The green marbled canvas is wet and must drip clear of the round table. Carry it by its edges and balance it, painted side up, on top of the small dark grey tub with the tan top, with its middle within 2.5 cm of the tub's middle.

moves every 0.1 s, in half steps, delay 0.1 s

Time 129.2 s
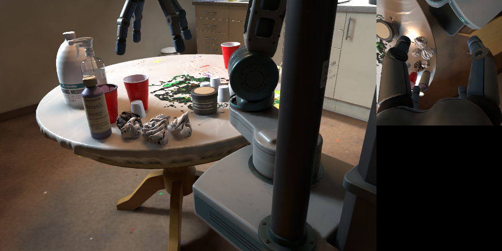C526 R480532430500600500422500438161t500407658i593500658m500593658r407500658e548489426

hold
R507504513
R515512533500502500500
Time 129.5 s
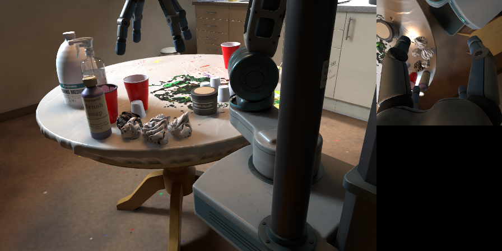C526 R480532430500600500422500437161t500407658i593500658m500593658r407500658e548489426

R525520558500504500500
R532526575500504500500
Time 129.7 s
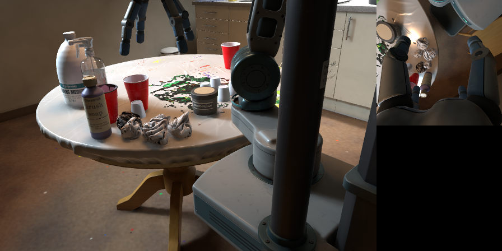C526 R483534437500600500421500439161t500407658i593500658m500593658r407500658e551489425

R539530585500504500500
R545532592502504500500
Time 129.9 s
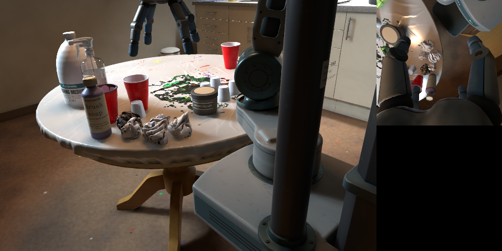C526 R487538446500600499420500440161t500407658i593500658m500593658r407500658e553488424

R551532590502504500500
R557534587500506500500
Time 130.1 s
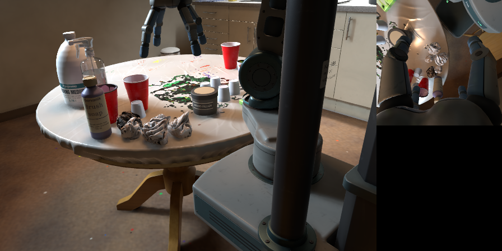C526 R492541456500600500419500441161t500407658i593500658m500593658r407500658e555488424

R566534583500506500500
R572532578500506502500
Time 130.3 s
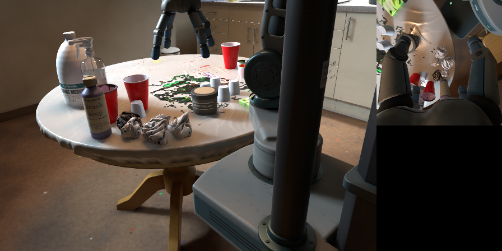C526 R497544463501600500418500442161t500407658i593500658m500593658r407500658e556488424

R577530572502506502500
R579532564502506500500
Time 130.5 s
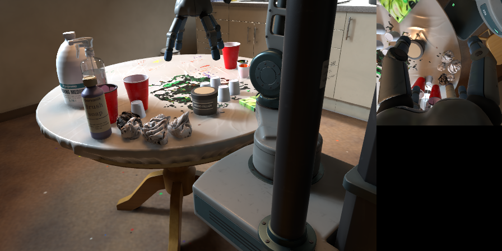C526 R505548471500600499417499444161t500407658i593500658m500593658r407500658e558488423

R586534557502506498500
R590534553502508498500
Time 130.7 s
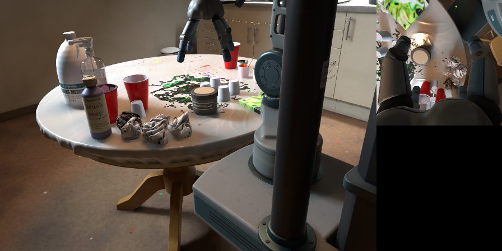C526 R516553479500600499416499446161t500407658i593500658m500593658r407500658e561488423

R593534547502506500500
R593534543502506500500
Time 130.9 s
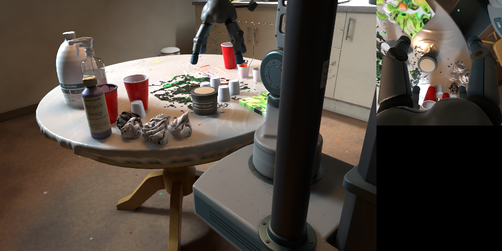C526 R524556484500600499415499448161t500407658i593500658m500593658r407500658e562488423

R595534542502506498500
R595534542502506498500
